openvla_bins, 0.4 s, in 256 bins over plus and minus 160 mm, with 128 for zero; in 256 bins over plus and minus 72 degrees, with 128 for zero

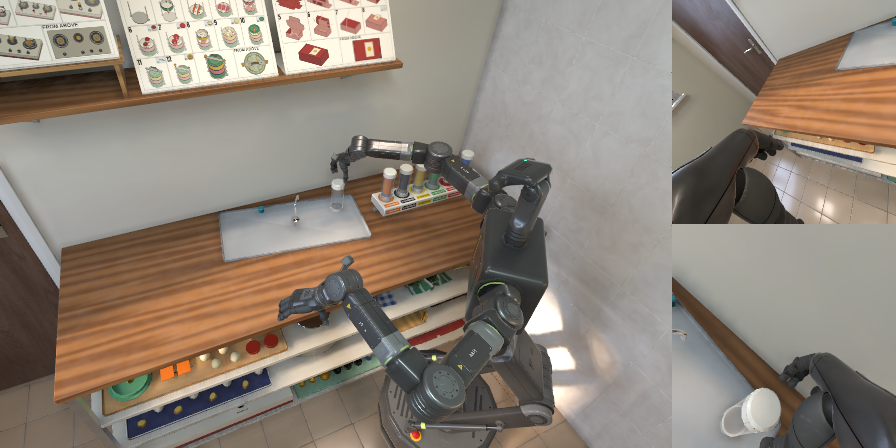R 17 -213 1791, -4 74 67, -52 -59 62, 70, tips 15 4 124, 24 89 125, 6 89 125, -10 40 66, -22 39 59. L -84 254 1133, -4 74 67, 95 24 -20, 96, tips 15 12 123, 21 -106 124, 4 -106 125, -13 -107 122, -28 -104 102. Base. Camera 2064, 4 -74 -68

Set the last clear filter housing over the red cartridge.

124 134 131 128 129 128 186 128 128 128 128 128 128 128 128 128 128 128 128 128 128 128 129 128 128 128 128 128 255 128 128 128 128 128 128 128 128 128 128 128 128 128 128 128 128 128 128
